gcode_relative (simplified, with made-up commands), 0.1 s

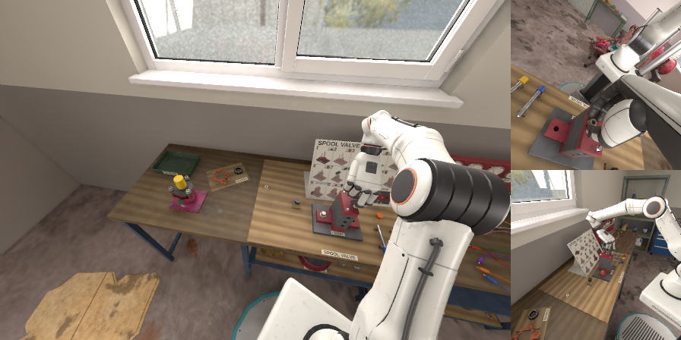R 566 91 221, 1 0 -100, -95 -32 -1, 15, tips 21 49 176, 34 85 177, 8 86 177, -14 61 80, -32 60 72. Base. Camera 8 203 807, 56 40 -73, 58 -82 0

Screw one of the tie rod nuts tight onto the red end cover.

G91 G1 X-0.3 Y0.5 Z0.8 A0.0 B0.0 C12.0 S16.9
M100 (middle) 0.0 0.1 1.0
M100 (ring) 0.4 -2.2 1.7
M100 (little) 0.6 -1.5 1.7
